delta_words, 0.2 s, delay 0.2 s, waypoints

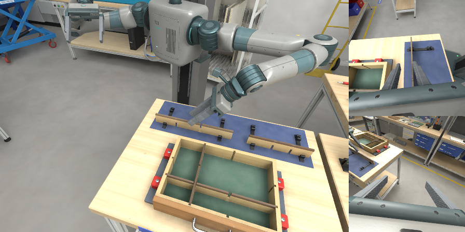R -395 345 865, 8 61 -79, -99 -2 -12, 128. L 80 519 548, -63 77 11, 19 1 98, 42. Base. Camera 1495, 1 68 73, 100 -2 0

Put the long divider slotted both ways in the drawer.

R right 0 tipaway 0 L down 5 away 17 tipaway 1 cw 7 B500500500
